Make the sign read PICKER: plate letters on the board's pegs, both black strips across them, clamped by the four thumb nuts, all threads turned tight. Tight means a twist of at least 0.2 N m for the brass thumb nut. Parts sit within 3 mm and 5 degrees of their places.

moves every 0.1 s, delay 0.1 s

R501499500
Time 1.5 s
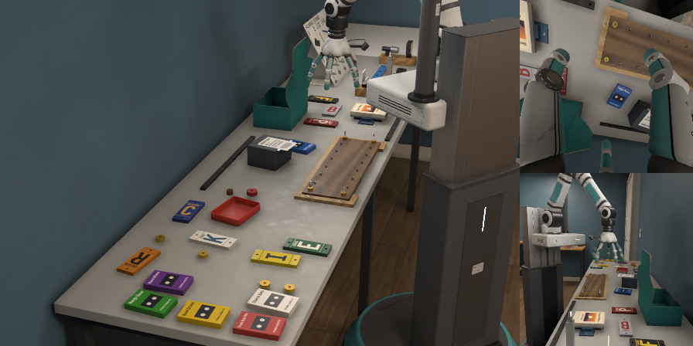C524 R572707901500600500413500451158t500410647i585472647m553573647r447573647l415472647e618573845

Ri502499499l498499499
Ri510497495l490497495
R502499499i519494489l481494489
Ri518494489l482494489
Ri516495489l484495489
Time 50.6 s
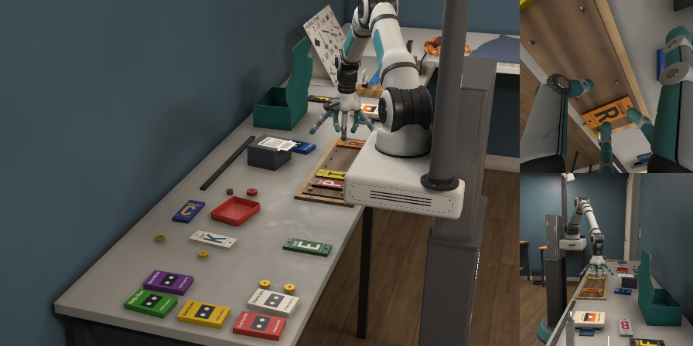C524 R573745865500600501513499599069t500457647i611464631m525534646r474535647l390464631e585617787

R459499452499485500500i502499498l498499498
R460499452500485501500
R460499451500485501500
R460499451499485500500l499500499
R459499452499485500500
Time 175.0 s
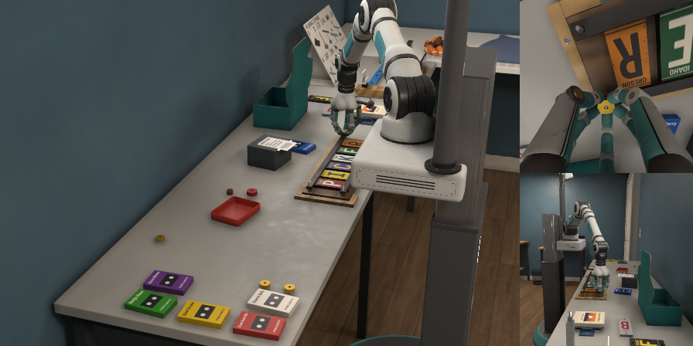C524 R582756900500600500402500521020t500481646i517493646m510514646r491515646l483495647e592632818

R500498499500553500500
R500498499500553500500
R500498499500553500500
R500498499501553500500
R500498498501553500500
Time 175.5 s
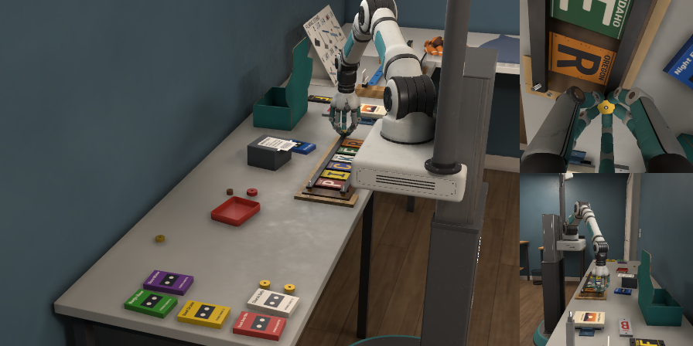C524 R582756900500600500465500594020t500481646i517493646m510514646r491515646l483495647e592632818

R500498499500554501500i483510488m488484488r509482488l522505486
R500498499500554501500
R500498499500553500500
R500498499500548500500t500509495i488508493m491488492r505486492l516502491
R500498499500538501500t500511494i487508492m490487491r507484491l518503490
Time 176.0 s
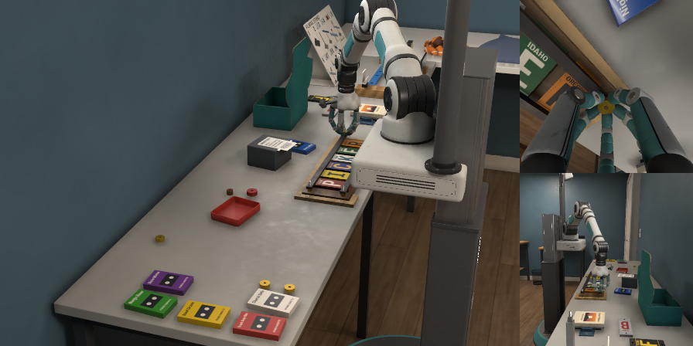C524 R582756900500600500558500581020t500481646i517494646m510514646r490515646l483495647e592632818

R500498499501529501500t500512493i485509490m489485489r508483489l520504488
R500498498501526500500t500514492i483510489m488483488r510481487l522505486
R500498499500526500500
R500498499500527500500r509481488
R500498499500527500500
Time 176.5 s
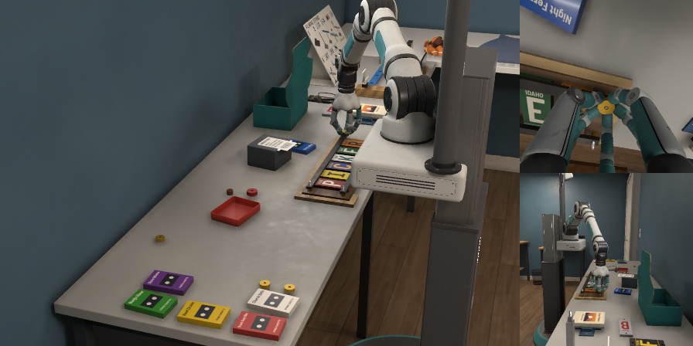C524 R582756900500600500591500541020t500482646i517494646m511514646r491516646l483496646e592632818

R500498499500526500500
R500498499500526500500i483511489r507480488l522503487
R500498499500527501500
R500498499501527501500t500513493i484513489m485485488r506479488l523501487
R500498499501527500500
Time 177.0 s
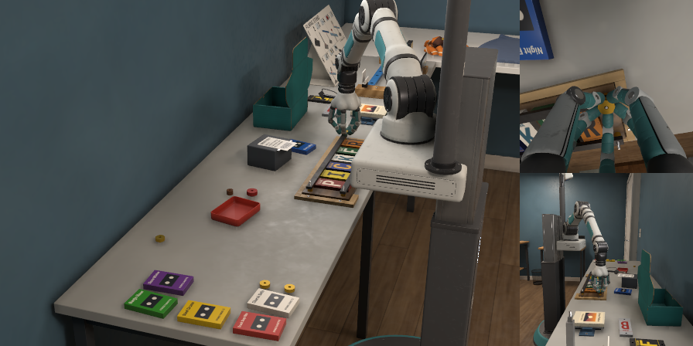C524 R582756900500600500600500493020t500482645i516491646m513512646r492516646l483498646e593632818

R500498499500527500500i485516489m483487488l523498487
R500498499500527500500
R500498499500527500500i485518488m481489488r509481488l523495487
R500498499500527500500
R501498499500522500500i486520488m479490488r509482488l523493487
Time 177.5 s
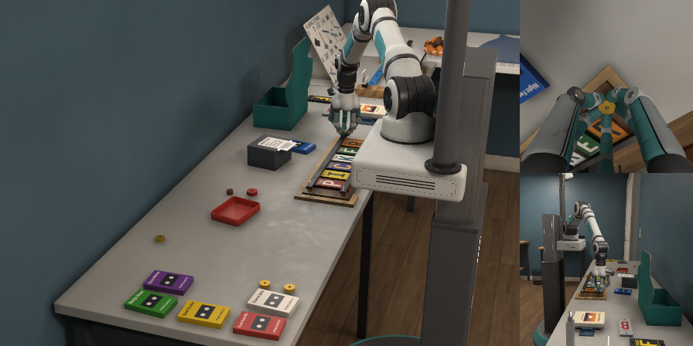C524 R581756900500600500584500446019t500483645i516491646m514512646r490514646l483499646e592632818

R501498499500512500500l524491487
Rm477491488r508481488l524490487
Ri482511488l524490487
Ri482509488m476492487r507482489l524490487
Rt500507496i489505494m487494493r504490494l514495493
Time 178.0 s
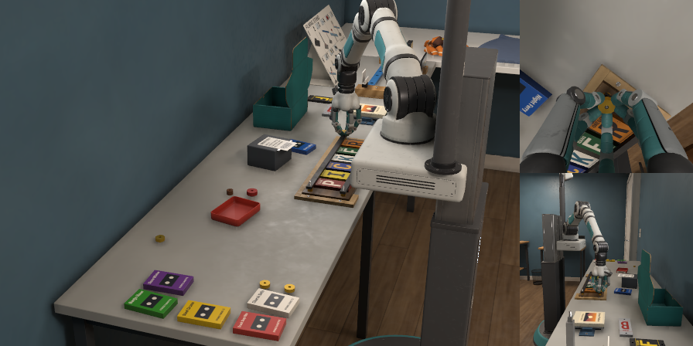C524 R582756899500600500579500439019t500482646i519499646m513512646r491514645l483499646e592632818

R500498500500500501500t500501500i499501500m499499500r500499500l501500500
R500497500t500499500i501500500m501500500r500501500l499500500
R500497500500499500500m501500500
R500495499i501500499m500500499r500500499
R500488499500501500500t500499499m500501499r500500499l500498499
R498479496501500500500t500496500i504499500m502503499r498502499l497497499
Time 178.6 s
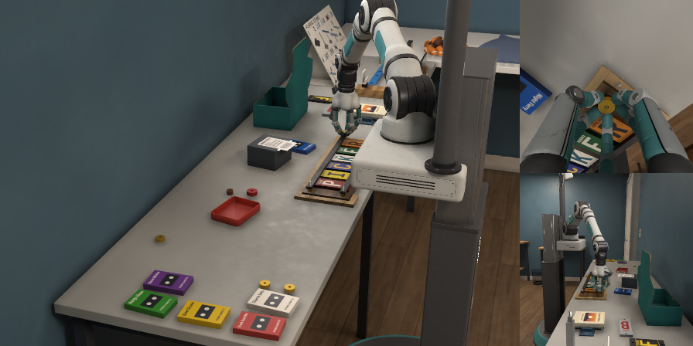C524 R581754900500600500580500440024t500480646i520499646m515513647r490517646l481499646e593631818

R493469489500494500500t500491500i507495500m504509500r494506500l491494500
R483467478500485500500t500492501i507494501m503509501r494507501l491494501
R471475465500476500500i505494501m501507501r495505501l494495501
R462486455500470500500r497503501
R459494452500468500500m500502500
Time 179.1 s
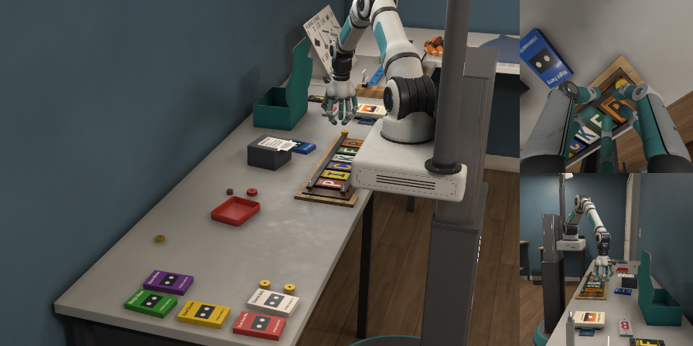C524 R571741889500600501593500463040t500472646i527492646m518522647r484523646l473492646e587615807

R459498452499467500500t500499500
R459499452499467500500m500501500
R458498451500468500500
R458498451500468501500
R459499451499468501500
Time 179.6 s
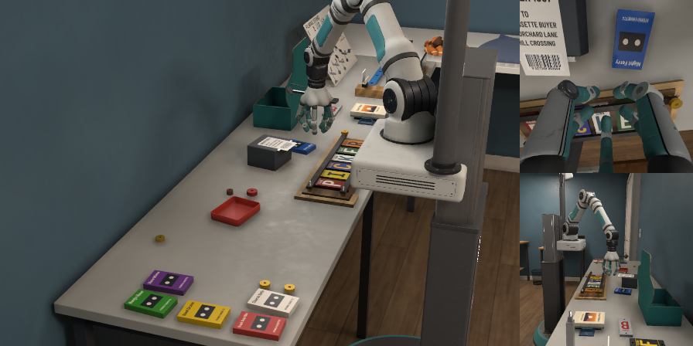C524 R548740863500600501597500524042t500471646i528491647m518524647r483524647l472492647e577605794

R459499452499468500500l500499500
R459499452500468500500
R459499452500468500500
R459499452500468501500
R459499452499468501500
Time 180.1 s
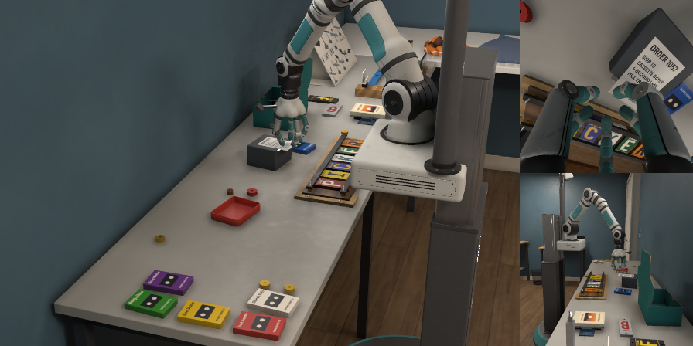C524 R524740837500600501565499576043t500470646i528491647m517524647r483524647l472491647e566601782

R459499452499468500500
R459499452500468500500
R459499452500468500500
R459499453499467500500
R459499453499467501500
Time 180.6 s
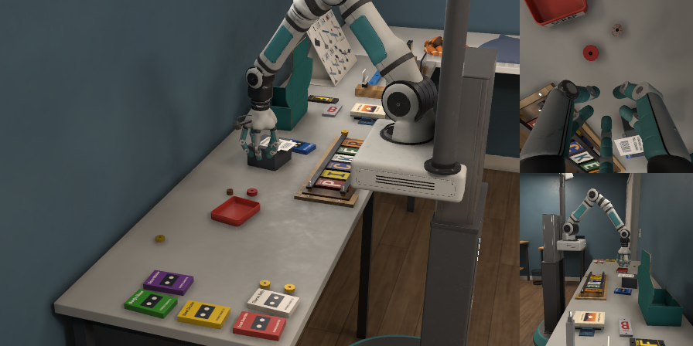C524 R500740811500600501508499600043t500470646i528491647m517524647r483524647l472491647e555601770

R459499453500468501500
R460499453500468500500
R459499453499468500500
R459499453499468501500
R459499453499468501500
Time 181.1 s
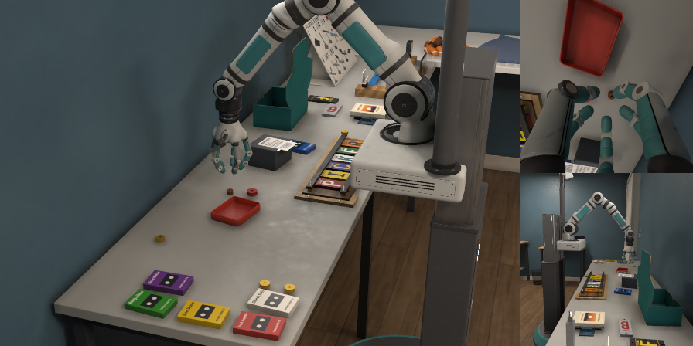C524 R477740785500600501449499586043t500470646i528491647m517524647r483524647l472491647e544606758

R459499453500468501500
R459499453500468500500
R459499453500468500500
R459499453499468500500
R460500454499468501500
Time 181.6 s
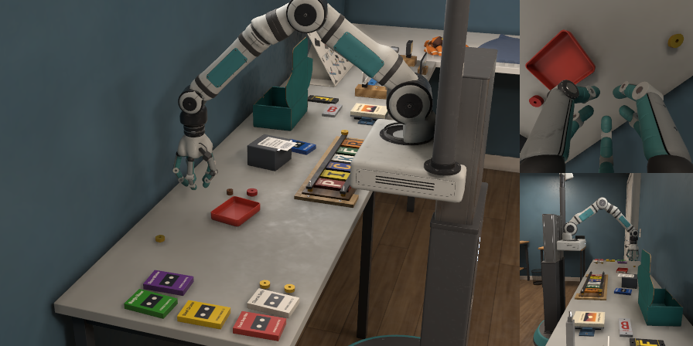C524 R453740759500600501408500540043t500470646i528491647m517524647r483524647l472491647e532616747

R460504454500468501500
R462509456500469501500
R465516459500471500500
R471518467499476500500
R480517477499483501500
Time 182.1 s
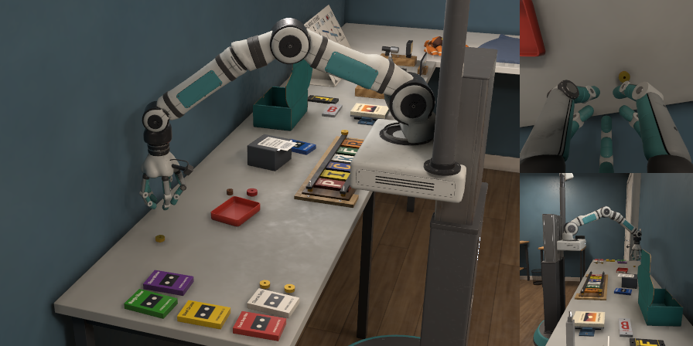C524 R431745735501600501401501483043t500470646i528491647m517524647r483524647l472491647e521637736

R489511487500491501500
R496504495500496501500
hold
hold
hold
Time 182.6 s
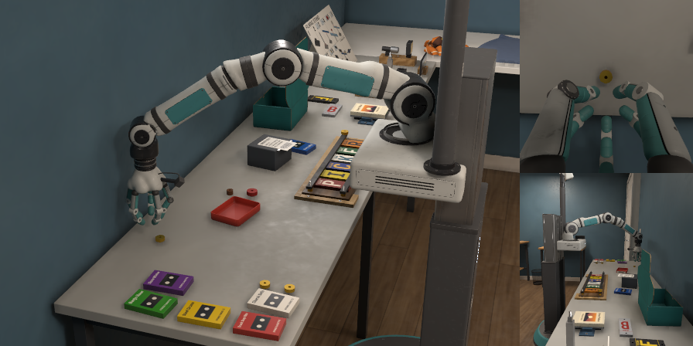C524 R427750730500600501404500470043t500470646i528491647m517524647r483524647l472491647e519642734

hold
hold
R502498502
hold
hold
hold
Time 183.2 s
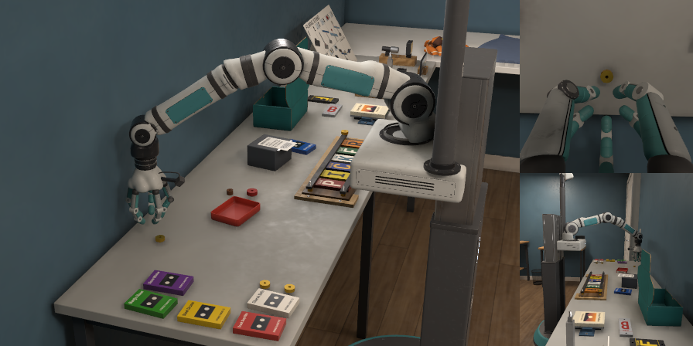C524 R427749731500600500404500471043t500470646i528491647m517524647r483524647l472491647e519642735

R506506499
R511513498
R515520496
R516524496
R512523497
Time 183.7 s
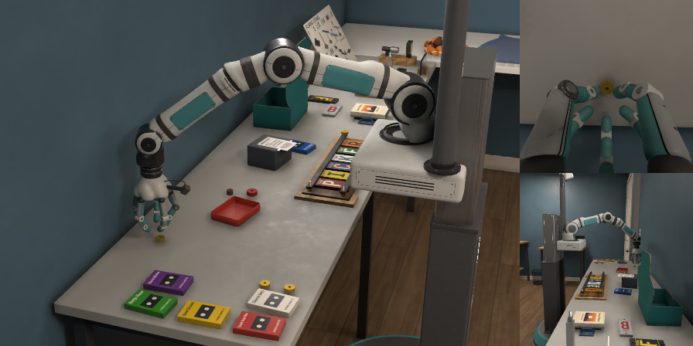C524 R432758729500600500404500471043t500470646i528491647m517524647r483524647l472491647e519641734

R506519499t500501500i498500500m499498500r501498500l501501500
R503514500499500500500t500504500i495501500m497496500r503496500l505502500
R501508501r503496500
R501503501t500504500i495501500m496496500r503496500l505502500
Rt500504500i495502500m496496500r503496500l505502500
